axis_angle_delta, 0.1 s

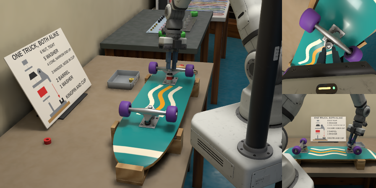R 556 53 967, -19 17 -97, 2 -98 -18, 17. Base. Camera -651 718 1489, 83 -36 -43, -41 -91 -3

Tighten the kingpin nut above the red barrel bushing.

position: 0.0 -0.1 -0.4; rotation: 0.19 -0.15 0.97 17.6
base: 0.0 0.0 0.0
